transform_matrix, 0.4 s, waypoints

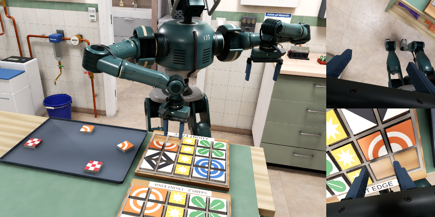R 394 -164 64, 1 0 -100, -58 -82 0, 50. L 320 241 244, 0 0 -100, -22 -98 0, 110. Base. Camera 1247 -456 640, -85 25 -46, 26 96 3
right matrix: 0.817 -0.576 0.010 0.394 -0.576 -0.817 -0.002 -0.164 0.009 -0.004 -1.000 0.064; gripper: 0.050
left matrix: 0.976 -0.217 -0.003 0.320 -0.217 -0.976 0.004 0.241 -0.004 -0.004 -1.000 0.244; gripper: 0.110
base: 0.000 0.000 0.000

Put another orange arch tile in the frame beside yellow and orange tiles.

right matrix: 0.584 -0.812 0.008 0.366 -0.812 -0.584 -0.008 -0.315 0.011 -0.002 -1.000 0.064
left matrix: 0.976 -0.217 -0.003 0.319 -0.217 -0.976 0.005 0.241 -0.004 -0.004 -1.000 0.245
